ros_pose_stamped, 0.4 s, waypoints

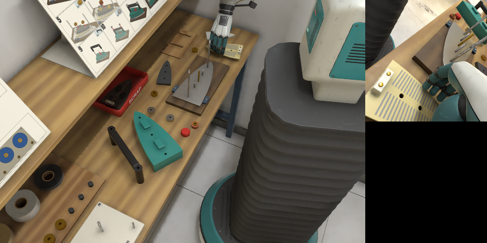R 255 -489 31, 0 0 -100, 17 99 0, 55, tips 15 13 124, 21 83 125, 4 82 126, -12 77 122, -28 79 109. Base. Camera 300 705 1035, 6 -61 -79, -99 -12 1
pose: {position: {x: 0.2550, y: -0.4889, z: 0.0315}, orientation: {x: 0.087, y: 0.996, z: 0.002, w: 0.000}}
gripper: {position: 0.0547}
thumb: {thumb_x: 0.0147, thumb_y: 0.0127, thumb_z: 0.1244}
index: {index_x: 0.0211, index_y: 0.0829, index_z: 0.1251}
middle: {middle_x: 0.0036, middle_y: 0.0819, middle_z: 0.1257}
ring: {ring_x: -0.0123, ring_y: 0.0770, ring_z: 0.1217}
little: {little_x: -0.0278, little_y: 0.0788, little_z: 0.1093}
base: {forward: 0.0000, left: 0.0000, turn_left: 0.000}

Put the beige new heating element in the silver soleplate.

pose: {position: {x: 0.2550, y: -0.4889, z: 0.1206}, orientation: {x: 0.087, y: 0.996, z: 0.005, w: 0.000}}
gripper: {position: 0.0399}
thumb: {thumb_x: 0.0166, thumb_y: 0.0345, thumb_z: 0.1205}
index: {index_x: 0.0211, index_y: 0.0696, index_z: 0.1234}
middle: {middle_x: 0.0037, middle_y: 0.0738, middle_z: 0.1243}
ring: {ring_x: -0.0123, ring_y: 0.0768, ring_z: 0.1217}
little: {little_x: -0.0277, little_y: 0.0786, little_z: 0.1093}
base: {forward: 0.0000, left: -0.0001, turn_left: 0.000}
